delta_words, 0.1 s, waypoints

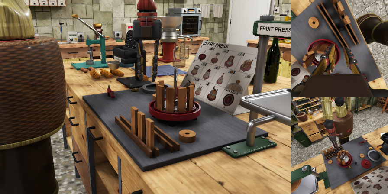R 6 204 877, 0 100 1, -100 0 7, 28. Base. Camera 1234, 0 31 95, 100 0 0

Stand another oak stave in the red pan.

R left 30 down 20 near 70 ccw 21 B500500500
